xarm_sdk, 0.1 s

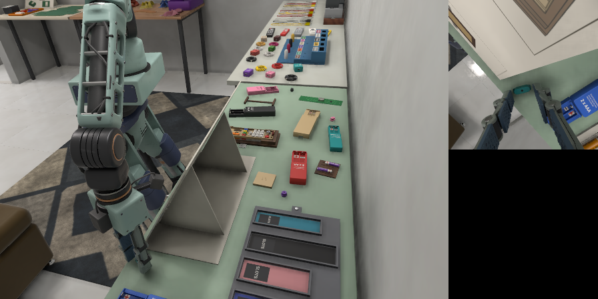R 204 -545 31, 0 0 -100, 84 -54 0, 38. Base. Camera 472 -951 588, -13 82 -56, 99 11 -6
arm.set_servo_cartesian([203.9, -545.1, 30.8, 179.7, 0.0, 57.1])
arm.set_gripper_position(237)
base.move(0.0, 0.0, 0.0)

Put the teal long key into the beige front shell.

arm.set_servo_cartesian([203.8, -544.9, 30.9, 179.6, 0.0, 57.1])
arm.set_gripper_position(151)
base.move(0.0, 0.1, 0.0)
